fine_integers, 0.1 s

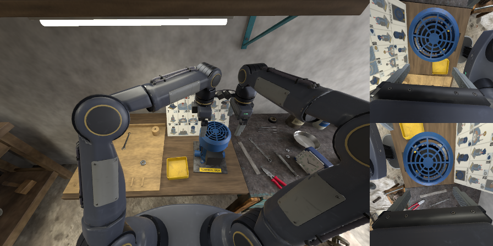R 443 -233 1159, 1 0 -100, 100 0 1, 110. L 441 -87 1158, 0 0 -100, -100 0 0, 110. Base. Camera 53 -4 1575, 69 -2 -73, -3 -100 0
44261,-23318,115871,22238,22129,43,11000,44133,-8709,115813,22199,-22201,45,11000,0,0,0

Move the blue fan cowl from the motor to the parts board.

44186,-23395,113287,22162,22236,13,11000,44153,-8792,113241,22206,-22199,41,11000,-13,-9,0
